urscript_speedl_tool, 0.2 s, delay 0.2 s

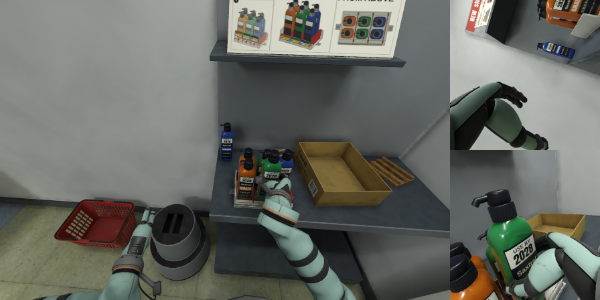R 152 453 367, -32 55 77, 92 0 39, 52, tips 12 7 105, 16 72 105, 3 72 105. L -228 520 240, -29 66 69, -22 66 -72, 65, tips 12 0 104, 18 -78 105, 3 -78 105. Base. Head -11 38. Camera 1437, 1 67 75, 100 -1 0

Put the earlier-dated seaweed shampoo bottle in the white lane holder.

speedl(in_tool([-0.063, 0.022, 0.082, 0.01, -0.01, -0.02]), a=5) # right
rq_move(136) # right
set_thumb([0.000, 0.000, 0.000]) # right
set_index([0.000, 0.000, 0.000]) # right
set_middle([0.000, 0.000, 0.000]) # right
speedl(in_tool([0.000, 0.000, 0.000, 0.00, 0.00, 0.00]), a=5) # left
rq_move(49) # left
set_thumb([0.000, 0.000, 0.000]) # left
set_index([0.000, 0.000, 0.000]) # left
set_middle([0.000, 0.000, 0.000]) # left
set_base([0.000, 0.000, 0.00])
set_head([0.00, 0.00])
